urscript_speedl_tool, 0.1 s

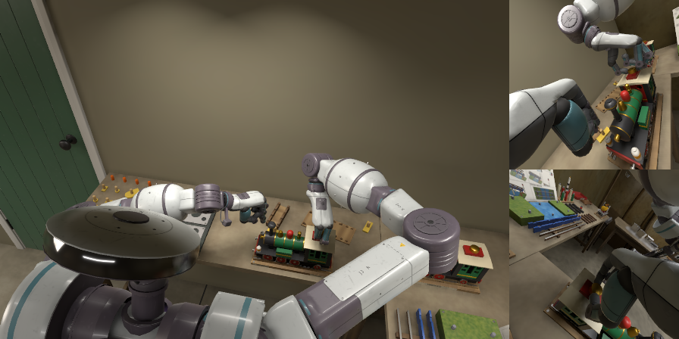R 233 955 782, 0 100 1, -3 1 -100, 10, tips 24 36 132, 26 78 135, 9 56 78. L 31 961 862, 33 94 10, -78 33 -53, 0, tips 29 -54 100, 26 -59 153, 8 -54 93. Base. Camera 1115, 0 64 77, 100 -1 0

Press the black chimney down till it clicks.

speedl(in_tool([0.000, 0.000, 0.000, 0.00, 0.00, 0.00]), a=5) # right
rq_move(255) # right
set_thumb([0.000, 0.000, 0.000]) # right
set_index([0.000, 0.000, 0.000]) # right
set_middle([0.000, 0.000, 0.000]) # right
speedl(in_tool([0.155, -0.052, -0.132, 0.00, 0.00, 0.00]), a=5) # left
rq_move(255) # left
set_thumb([0.000, 0.000, 0.000]) # left
set_index([0.000, 0.000, 0.000]) # left
set_middle([0.000, 0.000, 0.000]) # left
set_base([0.000, 0.000, 0.00])
